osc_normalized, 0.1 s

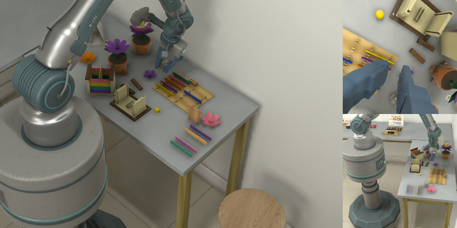R 520 168 786, -13 24 -96, -42 86 27, 18. Camera -303 -1030 2058, 41 56 -72, 82 -57 3

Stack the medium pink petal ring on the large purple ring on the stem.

[0.048, -0.137, -0.030, 0.006, 0.010, -0.087, 0.60]
